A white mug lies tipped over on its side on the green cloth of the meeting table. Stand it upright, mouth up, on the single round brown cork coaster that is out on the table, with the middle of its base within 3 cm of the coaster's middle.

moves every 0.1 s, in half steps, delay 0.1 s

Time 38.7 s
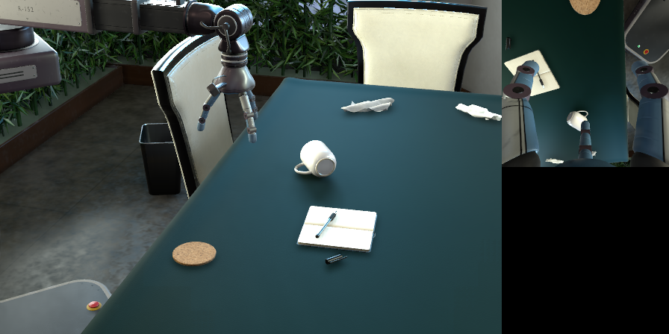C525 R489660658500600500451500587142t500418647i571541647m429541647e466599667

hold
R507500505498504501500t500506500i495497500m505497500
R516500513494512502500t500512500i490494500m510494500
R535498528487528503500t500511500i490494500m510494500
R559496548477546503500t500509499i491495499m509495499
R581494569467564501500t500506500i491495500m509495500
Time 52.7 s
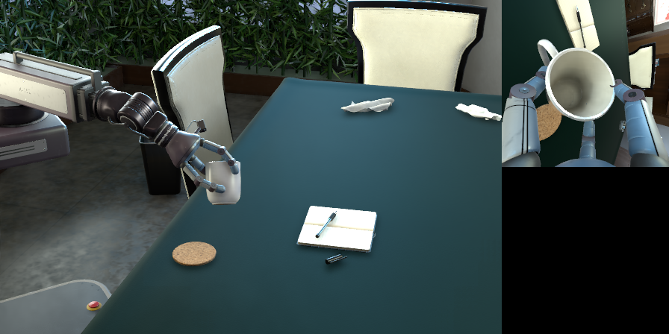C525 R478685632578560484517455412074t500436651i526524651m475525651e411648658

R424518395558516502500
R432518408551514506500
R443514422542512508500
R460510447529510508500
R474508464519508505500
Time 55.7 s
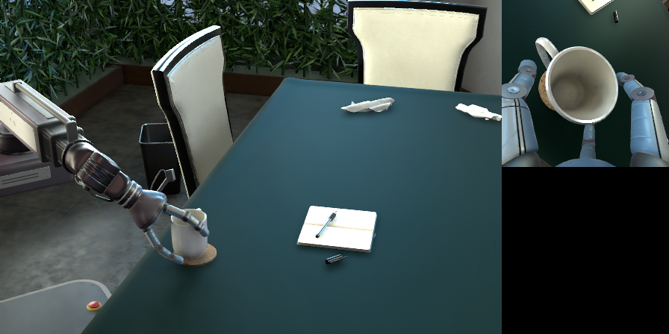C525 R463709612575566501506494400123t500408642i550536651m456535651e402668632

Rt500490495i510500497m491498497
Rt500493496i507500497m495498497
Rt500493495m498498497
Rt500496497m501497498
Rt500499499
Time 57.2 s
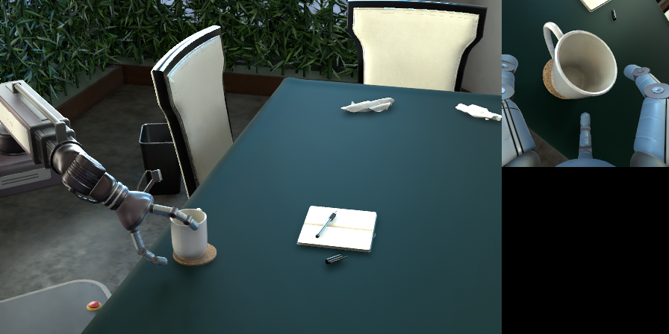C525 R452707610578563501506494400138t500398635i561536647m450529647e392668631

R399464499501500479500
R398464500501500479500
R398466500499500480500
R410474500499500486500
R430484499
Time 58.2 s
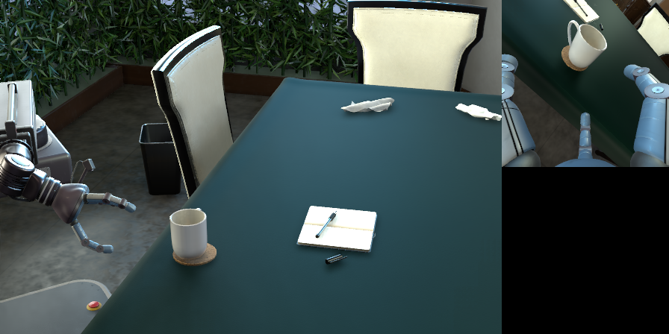C525 R425699609587549501505493400138t500398635i561536647m450529647e365668633

hold
hold
hold
hold
hold
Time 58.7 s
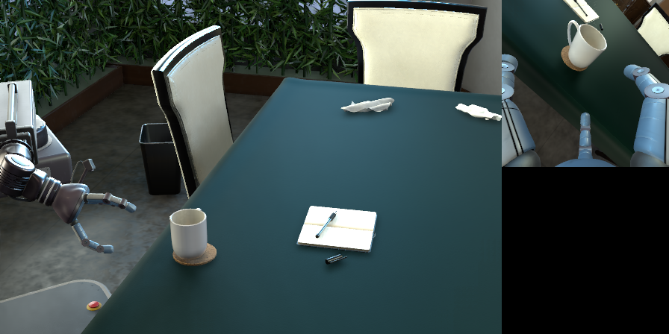C525 R425699609587549501505493400138t500398635i561536647m450529647e365668633

hold
hold
hold
hold
hold
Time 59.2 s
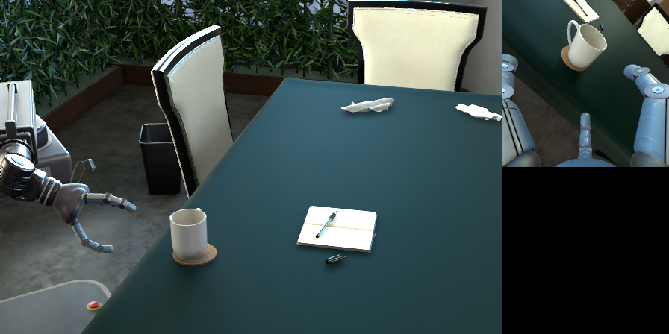C525 R425699609587549501505493400138t500398635i561536647m450529647e365668633

done
